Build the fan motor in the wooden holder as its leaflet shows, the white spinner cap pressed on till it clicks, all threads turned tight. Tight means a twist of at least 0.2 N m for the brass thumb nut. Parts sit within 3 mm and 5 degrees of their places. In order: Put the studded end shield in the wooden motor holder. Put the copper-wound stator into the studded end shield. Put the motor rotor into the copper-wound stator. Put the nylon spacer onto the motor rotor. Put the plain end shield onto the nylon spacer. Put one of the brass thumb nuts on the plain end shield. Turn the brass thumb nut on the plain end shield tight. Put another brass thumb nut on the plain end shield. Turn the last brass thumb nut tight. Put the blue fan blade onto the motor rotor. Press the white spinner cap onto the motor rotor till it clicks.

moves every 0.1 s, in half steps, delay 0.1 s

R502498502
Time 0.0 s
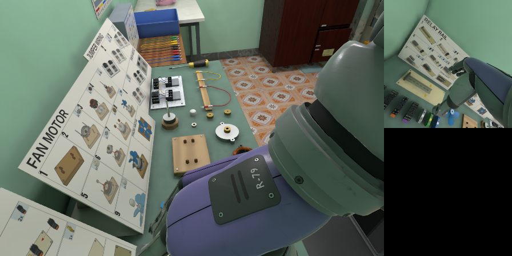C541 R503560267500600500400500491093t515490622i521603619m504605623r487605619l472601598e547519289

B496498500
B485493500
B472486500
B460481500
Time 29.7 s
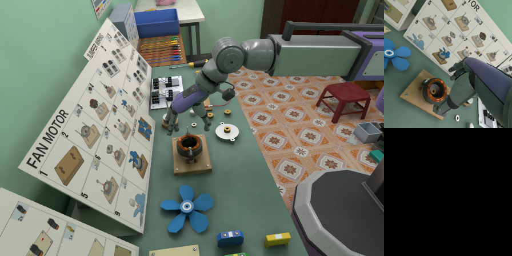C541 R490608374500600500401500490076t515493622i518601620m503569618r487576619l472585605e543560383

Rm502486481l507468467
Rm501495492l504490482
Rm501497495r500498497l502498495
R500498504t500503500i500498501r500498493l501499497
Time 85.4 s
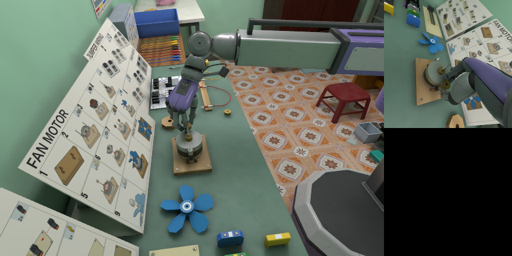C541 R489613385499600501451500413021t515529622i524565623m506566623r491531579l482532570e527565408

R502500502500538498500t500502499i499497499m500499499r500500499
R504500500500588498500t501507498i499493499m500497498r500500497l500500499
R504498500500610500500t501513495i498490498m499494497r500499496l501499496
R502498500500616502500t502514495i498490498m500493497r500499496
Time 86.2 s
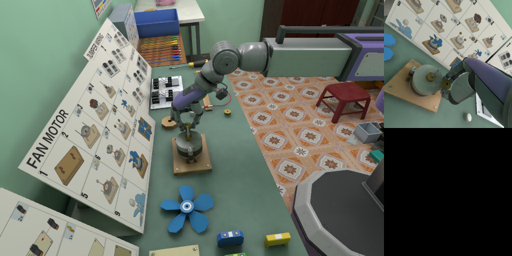C541 R489614385501600499400501509017t514531621i524564623m506563622r491530574l484531564e542565391

R500496500502614502500t503514495r500499496l500499496
R500496500504608500500t503511496i498493498m500495498l501500498
R500496500504568500500t501504499i499499500m500499500r500500501l500501501
R500496500502518500500t501500500i500501500m500501500
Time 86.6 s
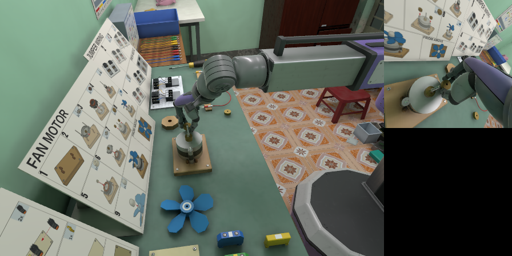C541 R489613385500600500434500575017t514530622i524562623m506563623r492529570l484530560e537565373

R502496502500458500500t501500500i500502500m500501500
R502496502500414500500t501500500i500502500m500501500l500500502
R504496502500392500500t500499500m500501500l500500501
R502496504500388500500t499497500i500503500m500503500
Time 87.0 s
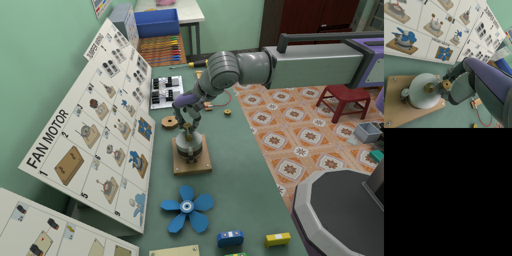C541 R489613385501600500412500547021t515529622i524565623m506565623r492529572l484531562e539565376

R502496504498386502500t499496499i500504499m500505499
R502496504498388502500i500504499
R500498504498388502500t500499500m500502500r500501501l500500502
R500498504496388500500t501502500i499494499m500499500r500502506l499502509
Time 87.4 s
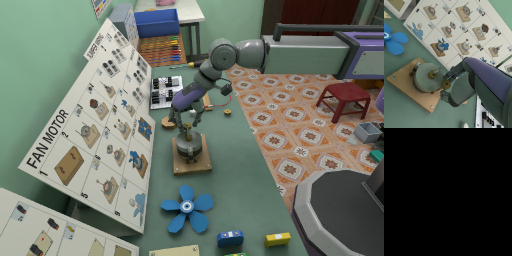C541 R490613385500600502405501470029t514525621i524569623m506570622r492529572l484531562e541565395

R500498502496386498500t501504501i499495500m500494501
R500498502496392500500t501504500i499497500m500496500
R500498502496430500500t501504500i500502500m500496500
R500498504498478500500t500504500m500495500r500500499
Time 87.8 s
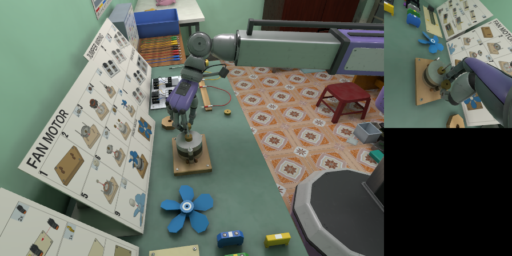C541 R489613385499600500451500413022t515529622i524566623m506566623r492531579l482533570e527565408

R502498500500538498500t500504500
R504498500500586498500t500501500i500498500m500499500
R504498500500610500500t501506498i499495499m500497498r500499497l500499499
R504498500500614502500t502511496i499493499m500494497r500499496l501499496
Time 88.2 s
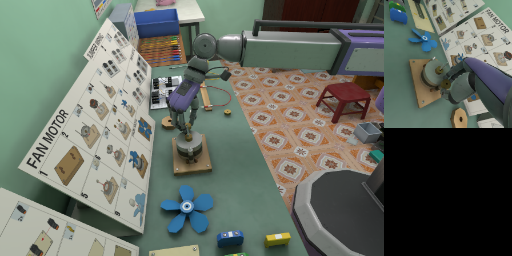C541 R489613385501600500425501434021t514530622i524567623m506565624r492532579l482533570e530565407

R502496498500616502500t502513495i499492498m500492496
R502496498502614502500r500499496l502499496
R500496498502614502500t503513495i499492498r500499496l501499496
R500496498502614502500i499493499m499493498r500499496
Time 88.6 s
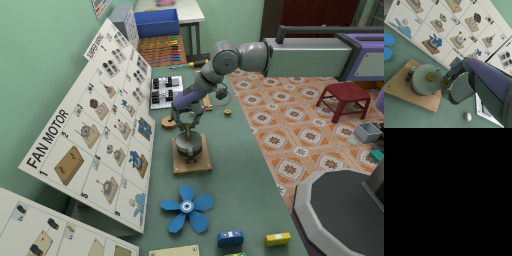C541 R489614385501600500400501509017t514532621i524565622m507563622r492530575l483531566e542565391

R498496498502614502500r500499496l501499496
R498494500504608502500t502510497i499495499m500495499
R498494500504568500500t501504499i500499499m500499499r500500501l500500501
R500496500502518500500t501500500i500501500m501501500
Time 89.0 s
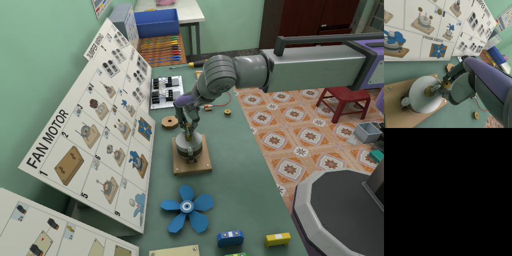C541 R489614385500600500434500575017t513531621i524564623m506563623r492529571l484530561e537565373

R502496502500458500500t501500500i500502500
R502494502500414500500m500501500
R502494502500392500500t501500500i500502500m500501500
R502496502500388500500t500498499i500503500m500503499
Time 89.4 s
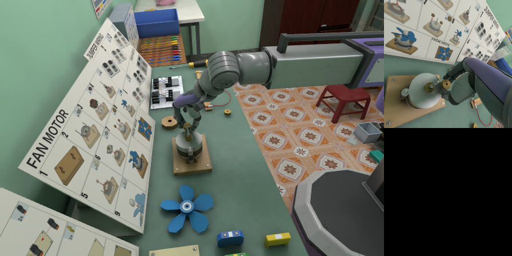C541 R489613385501600500412500547021t514530622i524567623m506565623r492530573l483530563e539565376

R502498504498388502500m500503499
R500498504498386502500t500498499i500501500
R500498504498386502500t500498500m500502500r500501501l500501502
R500498504498386500500t501499501m500501501r499502505l499502507
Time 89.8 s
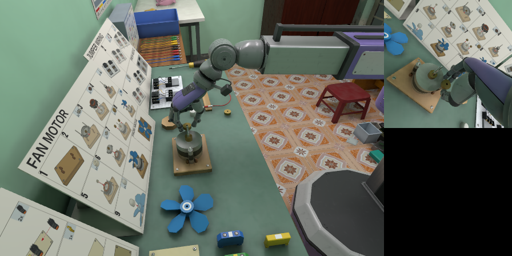C541 R489613385500600502405500470026t514528621i524569623m506568622r492530573l483530563e541565395

R500498504496386498500t501501500i500501500r499501504
R500498502496394498500t502507499i499498500m500497500r500500501l500501503
R500498502496430500500t501499500i500502500m499500500r500500501l500501502
Rt501504500i500499500m500497499r500500499l500500501
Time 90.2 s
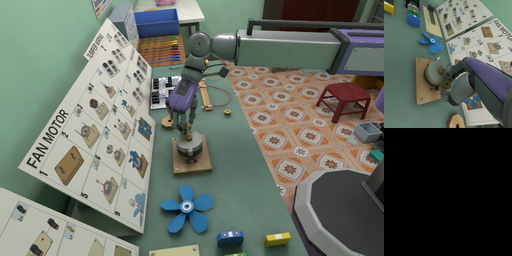C541 R489613385499600501451500413023t515530621i523568623m506568623r491531578l482532569e527565409

Rt500496501m500501500r500500501l500500502
Ri500499500
hold
R502498500t500503500i500499500m500497500r500500499
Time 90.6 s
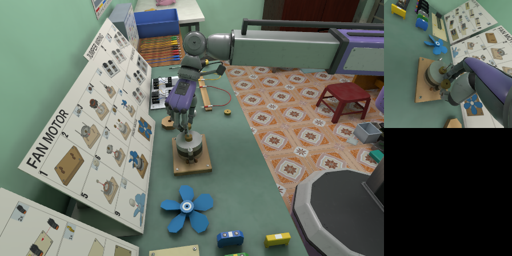C541 R489613385499600500456499410026t515527622i524568623m506568623r491531579l482532570e524565410

R500498498i500497500m500496500
R500498498500524498500t500504500m500496500
R502498498502566498500t500503500i500497500m500496500
R504498498502600500500t500499500i500499500m500498500
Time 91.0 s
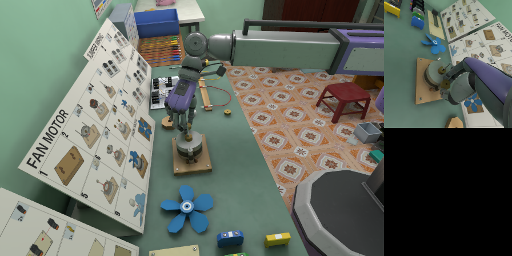C541 R489613385501600500445500416021t515529622i524566623m506564623r491531579l482532570e524565410

R504498500500612502500t501505498m500499499r500500498
R502496500500614502500t502511496i499497499m500496498r500499496l501500497
R502496498502614502500t502516495i499494499m500493497l501499496
R502496498502614502500t502513496r500499496l502499496
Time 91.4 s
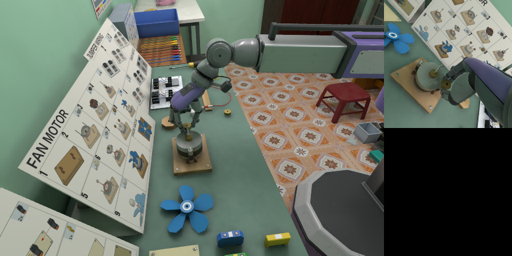C541 R489614385502600499402502480019t514530621i523565623m506565623r491531577l482532568e539565398

R500496498502614502500t503513496m499492497r500499496l502499496
R500496498502614502500r500499496l501500496
R500496498504616502500r500499496l501499496
R500496500504590502500t502507498i500497499m500496498r500500499l500500499
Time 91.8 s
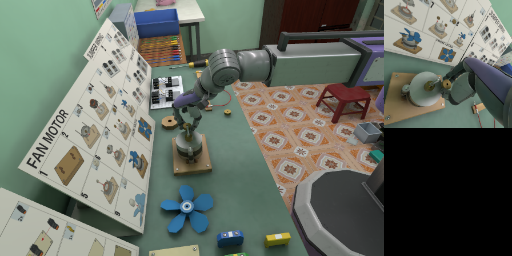C541 R489614385500600499417501556018t514531621i523564623m506564623r492530573l484531563e540565379

Rt500499500i500499500m501500500r500501502l500500502
R500496500502486500500i500501500m501501500
R502494502500434498500t501499500
R502494502500400498500i500502500m500501500l500500501
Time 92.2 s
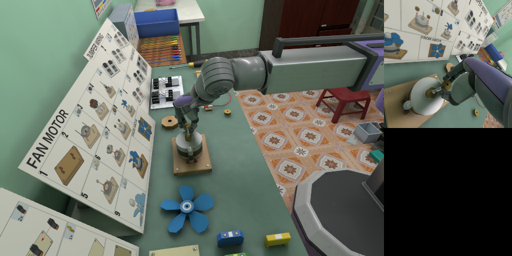C541 R489614384500600500428500570021t513529621i524564623m506566623r492530574l483531564e535565371

R502496504500388500500t500499500i500502500m500501500l500500501
R502498504498388502500t499497500i500503500m500503500
R502498504498388502500
R502496504498386502500t500498500i500502500l500500501
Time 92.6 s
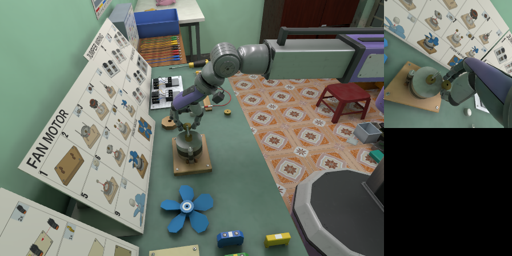C541 R489613384501600501400501500025t514528621i524567623m506568623r492531574l483530565e542565387

R500498504496386500500i500502500m500501500r500500502l500501503
R500498504496388500500t501503500i500497500m500496500r500501503l499502506
R500500504496386500500t501504501m500495500
R500498502498408500500m500495500
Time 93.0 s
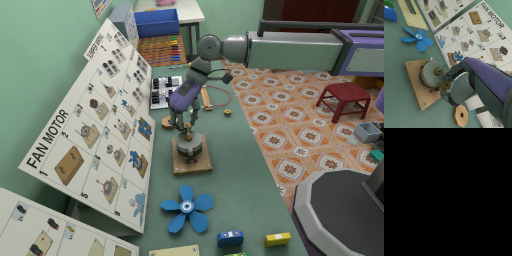C541 R489613385500600501431501428025t514527621i524567623m507567623r492531577l483532568e533565404

R500498502498452500500t501499500i500496500m500495500
R502498500498510498500i500496500
R504498500498566498500t500503499i500498500m500499500
R504498500500600498500t501509498m500498498r500499499l500500499
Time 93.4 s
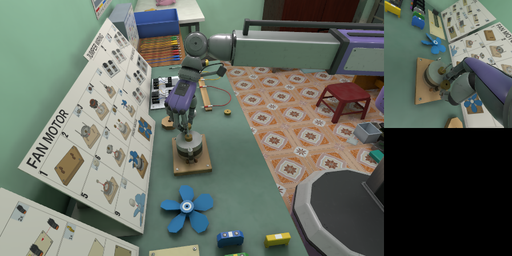C541 R489613385500600500446500416021t515527622i524563623m507563623r492532578l482532570e524565409

R504498502500614500500t501515496i499497499m499495497r500499496l501499497
R502498500500614502500t502516495i499494498m499490496l502499496
R502498500502614502500r500499496
R500496500502616502500r500499496l502500496
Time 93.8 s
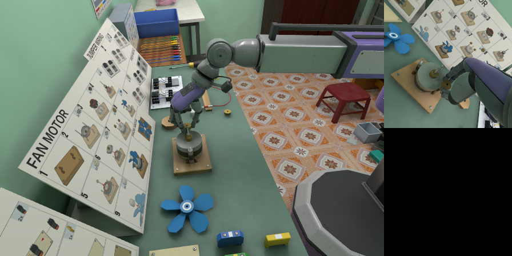C541 R489614385501600499402501479018t515531621i523563623m506564623r492531575l483531567e539565398

R500496500502616502500m500490496r500499496l501499496
R500496500502614502500r500499496l501499496
R500496500502614500500t501514496r500499496l501499496
R500496500504590500500t501507498i499497499m499495498r500500499l500500499
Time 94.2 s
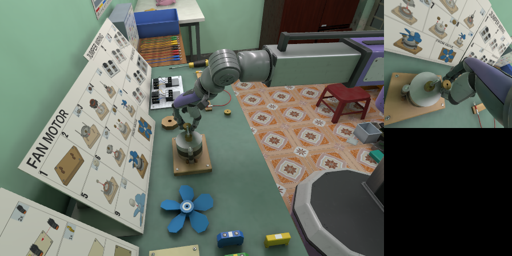C541 R489614385500600499417501556018t515531622i524563622m507564623r492530571l484530562e540565379

R500496500504544500500t501500500i500501500m499500500r500501502l500501502
R502496502502488500500t501500500m500501500
R502496502500434500500t501499500i500501500
R504496502500400500500i500501500m500501500
